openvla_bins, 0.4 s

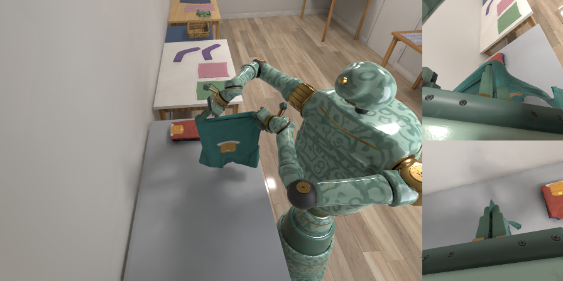R -48 -102 1129, -68 56 48, -6 -70 71, 3. L 201 -115 1138, -37 -31 87, 58 66 48, 3. Base. Camera 1135, -4 -71 -70

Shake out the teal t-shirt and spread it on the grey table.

130 180 130 126 131 123 0 131 180 130 118 131 107 0 128 128 128
